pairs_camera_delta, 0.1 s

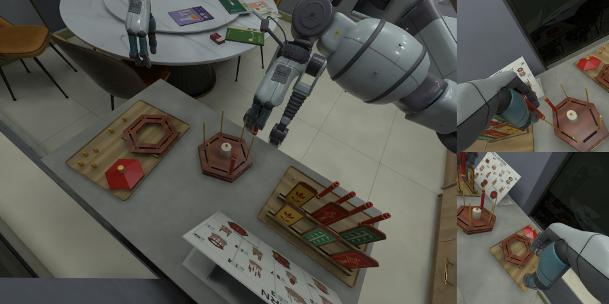R -278 -338 715, -9 52 85, -18 83 -53, 56, tips 21 20 153, 33 96 154, 9 96 154. L 89 -95 581, -11 54 84, 42 -74 53, 5, tips 22 -44 153, 34 -72 155, 9 -67 154. Base. Camera 704, 9 -53 -85

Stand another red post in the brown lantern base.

R: position x=+0 y=+0 z=+0 grip=-1 thumb thumb_x=+0 thumb_y=+0 thumb_z=+0 middle middle_x=+0 middle_y=+0 middle_z=+0 | L: position x=-1 y=+2 z=+7 rotation rx=+0.0 ry=-0.1 rz=+0.1 grip=-5 thumb thumb_x=+1 thumb_y=-5 thumb_z=-2 index index_x=-1 index_y=+3 index_z=-1 middle middle_x=+0 middle_y=+2 middle_z=-1 | base forward=+0 left=+0 turn_left=+0.0
